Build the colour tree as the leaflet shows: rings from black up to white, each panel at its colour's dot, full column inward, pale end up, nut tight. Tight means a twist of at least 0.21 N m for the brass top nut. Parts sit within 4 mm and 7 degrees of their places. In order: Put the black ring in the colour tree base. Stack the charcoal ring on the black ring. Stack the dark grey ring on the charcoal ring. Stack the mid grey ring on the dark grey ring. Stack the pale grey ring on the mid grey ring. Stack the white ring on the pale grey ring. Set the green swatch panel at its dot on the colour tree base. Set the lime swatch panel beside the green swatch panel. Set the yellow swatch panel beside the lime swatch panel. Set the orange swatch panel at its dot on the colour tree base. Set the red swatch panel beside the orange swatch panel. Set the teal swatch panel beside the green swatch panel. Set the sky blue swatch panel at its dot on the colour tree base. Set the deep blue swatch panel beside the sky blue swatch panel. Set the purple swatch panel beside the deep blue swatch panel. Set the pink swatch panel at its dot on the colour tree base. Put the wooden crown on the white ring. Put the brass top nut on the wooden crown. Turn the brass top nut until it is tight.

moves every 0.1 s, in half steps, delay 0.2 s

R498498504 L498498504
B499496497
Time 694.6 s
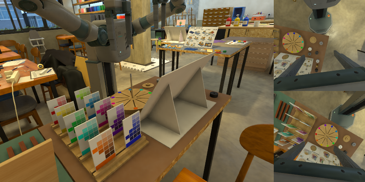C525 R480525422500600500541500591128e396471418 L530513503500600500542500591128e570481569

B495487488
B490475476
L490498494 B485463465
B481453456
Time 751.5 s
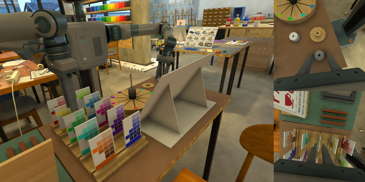C525 R438565365500600500429499570021e353501376 L531602509470593477438500579042e550521608

L498498500500500500490
L498498500500500500490
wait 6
L496490496
L490478488
L475446467
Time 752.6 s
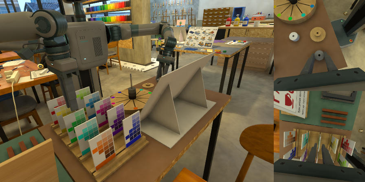C525 R438565365500600500429499570021e353501376 L531602509470593477438500579040e550521608

L458414441
L437378410e529446407
L419356384e533428375
L408342368e528412351
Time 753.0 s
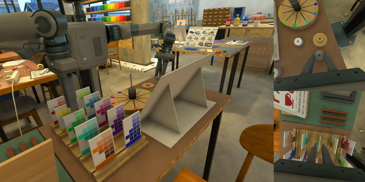C525 R438565365499600500429499570021e353501376 L527593503471593477438500579040e551519604

L402342361e515402336
L400352359e501402328
L398372357e489410326
L398408359e479430327
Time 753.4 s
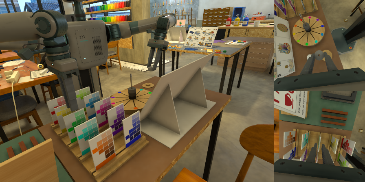C525 R438565365499600500429499570021e353501376 L513568481471593477438500579040e556506582

L400444361e471448333
L408472368
L419488382
L435496408
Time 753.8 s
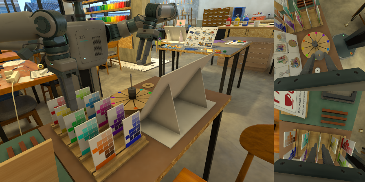C525 R437565365500600500429499570021e353501376 L496554458471593478438499579040e553492553

L454500433
L473506461
L488512482
L496522494
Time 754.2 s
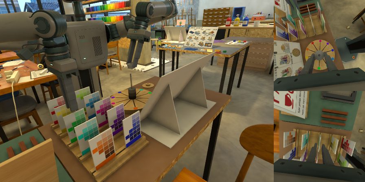C525 R437565365500600500429499570021e353501376 L486553442471593478438499579040e547489533

L498528500
L500526502
L500518502
hold
